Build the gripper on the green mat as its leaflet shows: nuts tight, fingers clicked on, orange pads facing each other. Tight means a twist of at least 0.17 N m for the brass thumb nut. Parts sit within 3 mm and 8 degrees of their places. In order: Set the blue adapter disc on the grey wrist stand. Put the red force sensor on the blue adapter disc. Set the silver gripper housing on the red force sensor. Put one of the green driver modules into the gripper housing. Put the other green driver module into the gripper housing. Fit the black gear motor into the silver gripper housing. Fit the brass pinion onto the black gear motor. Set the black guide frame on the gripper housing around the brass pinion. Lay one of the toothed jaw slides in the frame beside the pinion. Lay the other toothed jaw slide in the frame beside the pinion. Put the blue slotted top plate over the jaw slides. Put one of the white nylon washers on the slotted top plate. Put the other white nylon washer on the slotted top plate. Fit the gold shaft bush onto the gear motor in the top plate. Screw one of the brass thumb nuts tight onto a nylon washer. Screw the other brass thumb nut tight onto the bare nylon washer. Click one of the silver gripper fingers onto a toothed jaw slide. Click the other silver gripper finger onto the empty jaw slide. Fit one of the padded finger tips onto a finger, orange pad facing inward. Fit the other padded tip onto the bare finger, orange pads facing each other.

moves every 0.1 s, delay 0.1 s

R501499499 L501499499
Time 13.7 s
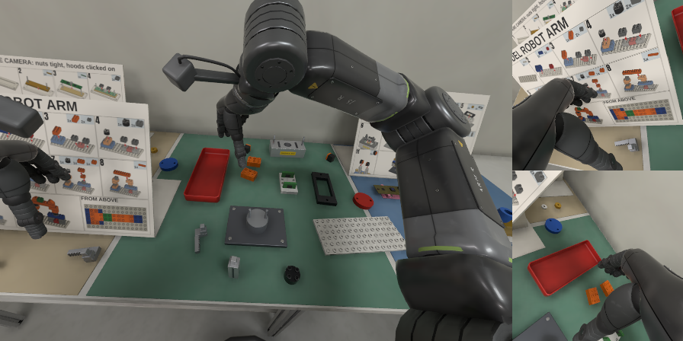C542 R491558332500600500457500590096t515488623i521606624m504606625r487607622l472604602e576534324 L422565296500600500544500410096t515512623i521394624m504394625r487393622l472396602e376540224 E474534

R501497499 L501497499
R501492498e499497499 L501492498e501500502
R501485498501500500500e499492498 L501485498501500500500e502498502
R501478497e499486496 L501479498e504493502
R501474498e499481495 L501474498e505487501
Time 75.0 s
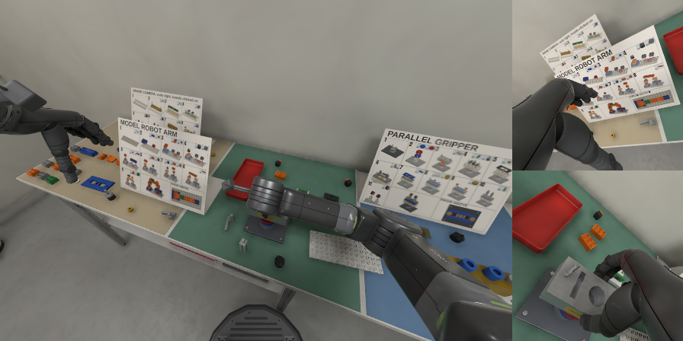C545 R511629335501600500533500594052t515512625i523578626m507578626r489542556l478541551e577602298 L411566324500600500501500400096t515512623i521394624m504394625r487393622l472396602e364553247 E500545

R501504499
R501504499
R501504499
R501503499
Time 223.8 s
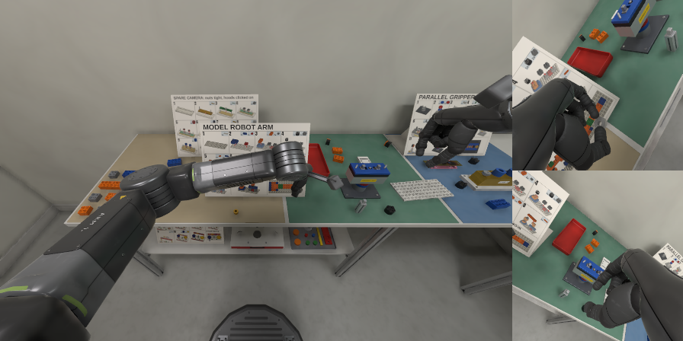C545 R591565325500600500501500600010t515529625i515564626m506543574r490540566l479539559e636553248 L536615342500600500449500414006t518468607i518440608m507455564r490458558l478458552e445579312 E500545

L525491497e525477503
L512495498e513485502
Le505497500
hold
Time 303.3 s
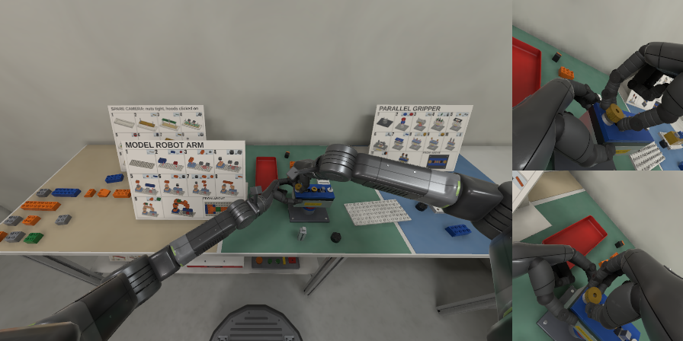C545 R537621351500600499483500599017t514529624i524561626m507560625r491540561l480539555e614570291 L536631351598521500500500400052t515488624i524420625m506420626r490458556l478458551e429622278 E500545

R498498499501545499500t502508498i499495499m499497499r500500499l500500499
R498498499t500501500i500499500m500499500r500500501l500499501
R499499499500495500500t501499500i500501500m500501500
R499499499499468500500t501499500i500502500m501502500e522491485
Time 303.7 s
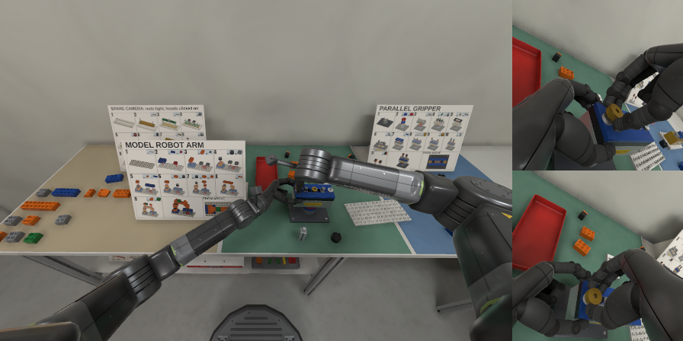C545 R537621351500600501531499595019t512527625i524561626m506561625r491540561l479539555e603574298 L537631351598521500500500400052t515488624i524420625m506420626r490458556l478458551e429622277 E500545

R499499499499452500500t501499500i500503500m500503500
R500499499500445500500t500499500i500504500m500503500
R500499499500446500500t501503500i500494500m499499500r499500505l500501504e524485480
R499498499501450501500i500494500m500499500e516480488
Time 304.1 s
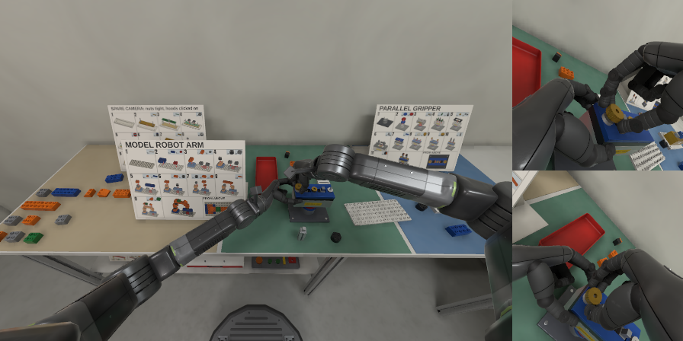C545 R537621351501600500469501595024t514526625i524564626m507564625r491540562l479539555e613571292 L536630351598521500500500400052t515488624i524420625m506420626r490458556l478458551e429622278 E500545

R498498500500456501500i500493500m500499500
R499498500500472501500t501507498i499497498m500498499r500501500l500500501
R500498500500492501500t501512497i498495498m500496499r500501498l500500498
R500499499500515501500t501518495i498493497m499494498r500500497e501509497
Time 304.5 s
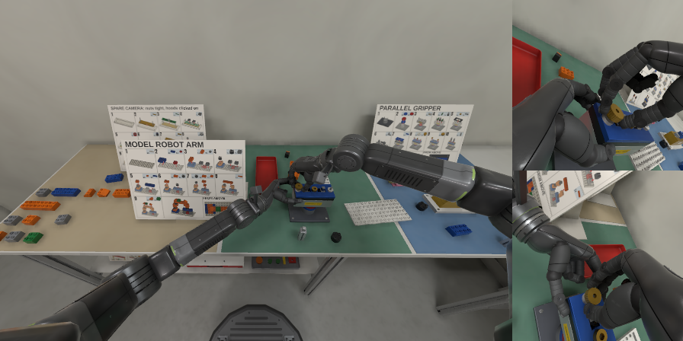C545 R536620351501600500428500569019t515527625i524561626m506562625r490540566l479539559e617565289 L536630351598521500500500400052t515488624i524420625m506420626r490458556l478458551e429622277 E500545

R499498499500533500500t500516496r500500497l501500497
R499498499500545500500t500513497r500500497l501501498
R499498500501551499500t501511497r500500497l501501498
R499498500501555500500t501513497r500500497l500500498
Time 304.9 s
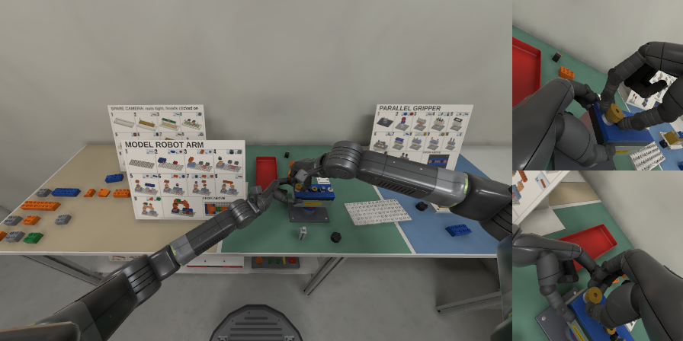C545 R537621351500600499465501594017t514529624i524561626m506561625r490540562l479540556e615568289 L536630351598521500500500400052t515488624i524420625m506420626r490458556l478458551e428622278 E500545

R499498500501556500500t502514496i498491497m500494498l500500498
R499498500500546500500t502516495r500501497l500500498
R499498499500526499500l500501498
R499498499m500494497r500501497l500501498
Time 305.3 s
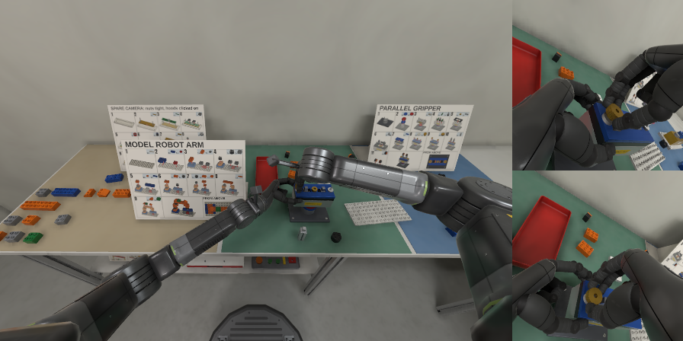C545 R537621351499600500531500595017t513529624i524560626m506561625r490541559l478540553e605574298 L537630351598521500500500400053t515488624i524420625m506420626r490458556l478458551e429622278 E500545

Rr500501498
Rt503511497i499494498m500496498l500501499
Rr500501499l500501499
Rr500501499
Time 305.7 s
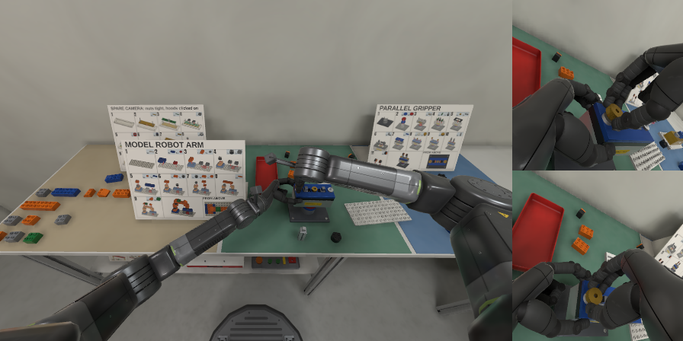C545 R537621351500600500534500594017t513529624i524561626m506561625r490542557l478542551e602575299 L536630351598521500500500400053t515488624i524420625m506420626r490458556l478458551e429622277 E500545

Rt502512497
R497497499
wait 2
Rt503513497m500495498
Rt503515497i499493498m500494498
Rt503516496m500494497
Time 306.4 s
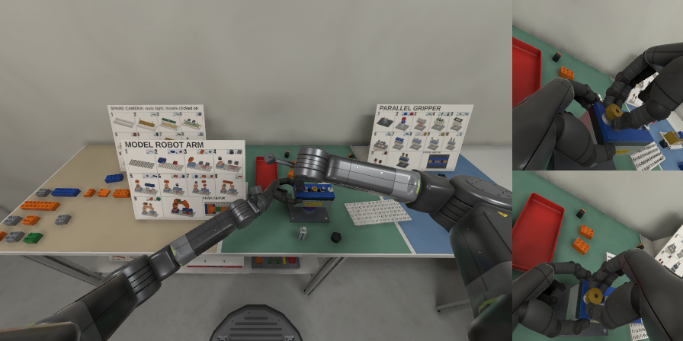C545 R536621351500600500534500594017t513529624i524560626m506561625r490542556l478542551e602575299 L536630351598521500500500400053t515488624i524420625m506420626r490458556l478458551e428622277 E500545

R498497499500499500500t502508498i499496499m500497499
R498497500500496500500t500499500i499500500m500499500
R498497500500484500500i500501500m500501500
R498498499500465500500t500498500i500502500m500502500
R500499498500451500500i500503500m500503500e532487476
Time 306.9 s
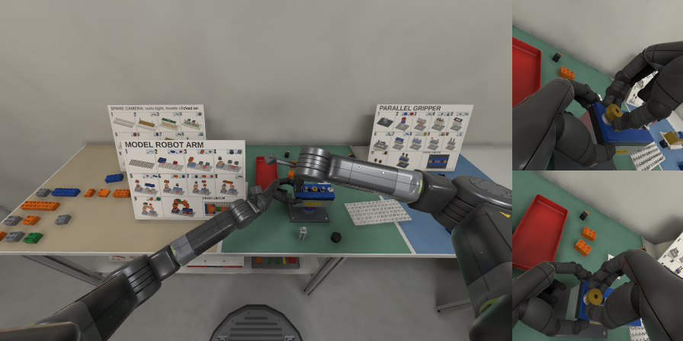C545 R536620351500600500526500597020t512527625i524561626m506562625r490542556l478542551e604574298 L536630351598521500500500400053t515488624i524420625m506420626r490458556l478458551e429622277 E500545

R501499498500446500500t500498500i500503500m500503500
R501499499500447501500t502504500i500493500m500495500r500498510l501497509e524484480
R499499499500451501500i500493500m500495500
R499498500501457501500i500493500m500495500e508488494
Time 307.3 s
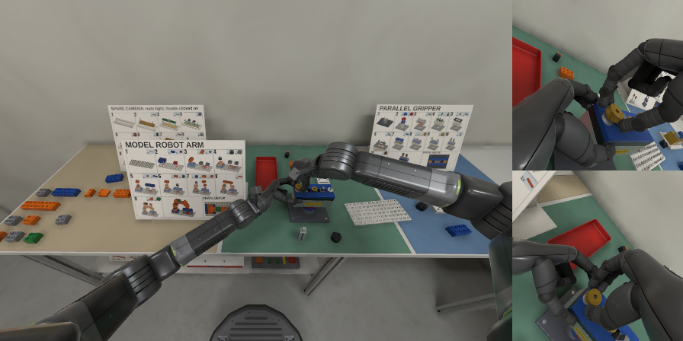C545 R536620351501600499459501591023t513526625i524563626m506564625r490542558l478541552e614569290 L536630351598521500500500400052t515488624i524420625m506420626r490458556l478458551e428622278 E500545

R499499500501474501500t500506498i499496498m500499499
R500499500500494501500t500512497i499495498m500498499r500500499l500500499
R500499499499518501500t499518495i498493497m500496498r500500497l501500497e499510499
R500499499500536500500t499519495i498491497m500494497
